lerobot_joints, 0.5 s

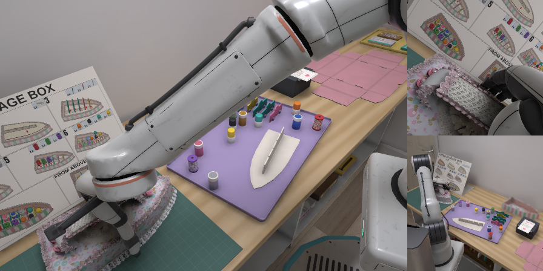R joints -34 38 88 -61 49 77, 691 309 36, 0 0 -100, 93 -38 0, 136, tips 21 -30 166, 30 163 168, 6 164 169, -18 165 164, -39 159 138. Torso joints 485. Base. Camera 327 534 570, 36 -68 -64, -90 -42 -5
{"j1.pos": -34.2, "j2.pos": 38.0, "j3.pos": 88.4, "j4.pos": -61.3, "j5.pos": 48.9, "j6.pos": 77.5, "grip.pos": 100, "thumb_x.pos": 21.4, "thumb_y.pos": -30.3, "thumb_z.pos": 166.4, "index_x.pos": 29.9, "index_y.pos": 163.4, "index_z.pos": 167.5, "middle_x.pos": 5.7, "middle_y.pos": 163.5, "middle_z.pos": 168.9, "ring_x.pos": -17.6, "ring_y.pos": 164.7, "ring_z.pos": 163.6, "little_x.pos": -39.4, "little_y.pos": 158.8, "little_z.pos": 137.6, "t1.pos": 485.1, "forward.pos": 0.0, "left.pos": 0.0, "turn_left.pos": 0.0}

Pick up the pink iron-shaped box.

{"j1.pos": -34.0, "j2.pos": 37.1, "j3.pos": 88.5, "j4.pos": -60.7, "j5.pos": 49.5, "j6.pos": 76.2, "grip.pos": 100, "thumb_x.pos": 21.4, "thumb_y.pos": -25.3, "thumb_z.pos": 169.4, "index_x.pos": 29.9, "index_y.pos": 157.4, "index_z.pos": 171.5, "middle_x.pos": 5.7, "middle_y.pos": 157.5, "middle_z.pos": 172.9, "ring_x.pos": -17.6, "ring_y.pos": 158.7, "ring_z.pos": 167.6, "little_x.pos": -39.4, "little_y.pos": 152.8, "little_z.pos": 141.6, "t1.pos": 485.2, "forward.pos": 0.0, "left.pos": 0.0, "turn_left.pos": 0.0}
